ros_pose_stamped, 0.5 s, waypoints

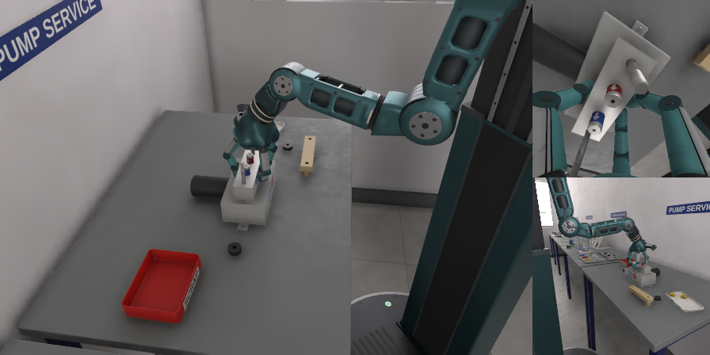R 335 -283 82, 0 0 -100, -82 57 0, 32, tips 0 -48 152, 11 6 145, -11 6 145. Base. Camera 643 434 687, -33 -71 -62, -90 44 -3
pose: {position: {x: 0.3353, y: -0.2827, z: 0.0821}, orientation: {x: -0.463, y: 0.886, z: 0.000, w: 0.001}}
gripper: {position: 0.0323}
thumb: {thumb_x: 0.0000, thumb_y: -0.0480, thumb_z: 0.1521}
index: {index_x: 0.0109, index_y: 0.0063, index_z: 0.1450}
middle: {middle_x: -0.0109, middle_y: 0.0063, middle_z: 0.1447}
base: {forward: 0.0000, left: 0.0000, turn_left: 0.000}

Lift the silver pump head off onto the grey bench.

pose: {position: {x: 0.3362, y: -0.2854, z: 0.0961}, orientation: {x: -0.465, y: 0.886, z: -0.001, w: 0.000}}
gripper: {position: 0.0173}
thumb: {thumb_x: 0.0000, thumb_y: 0.0069, thumb_z: 0.1253}
index: {index_x: -0.0052, index_y: -0.0148, index_z: 0.1276}
middle: {middle_x: 0.0042, middle_y: -0.0127, middle_z: 0.1292}
base: {forward: 0.0002, left: 0.0000, turn_left: 0.000}
